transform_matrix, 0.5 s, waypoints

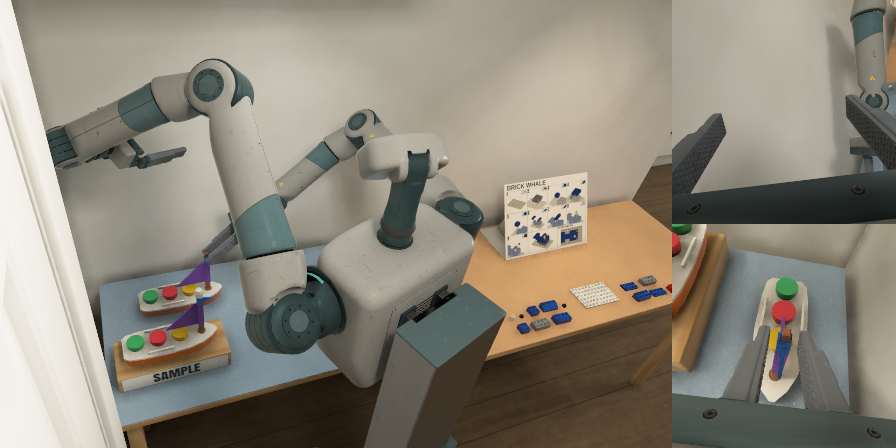R 668 52 182, 24 70 -67, 95 -32 1, 30. L 668 161 640, 31 -91 -27, -90 -18 -41, 128. Camera -400 641 1317, 54 -56 -63, -65 -75 11
right matrix: 0.207 0.948 0.240 0.668 0.637 -0.317 0.702 0.052 0.742 0.008 -0.670 0.182; gripper: 0.030
left matrix: -0.324 -0.895 0.305 0.668 -0.370 -0.177 -0.912 0.161 0.871 -0.409 -0.274 0.640; gripper: 0.128

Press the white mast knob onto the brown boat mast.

right matrix: 0.389 0.807 0.444 0.643 0.543 -0.591 0.597 -0.054 0.744 0.009 -0.668 0.184; gripper: 0.044
left matrix: -0.324 -0.895 0.305 0.667 -0.371 -0.177 -0.912 0.160 0.870 -0.409 -0.274 0.640
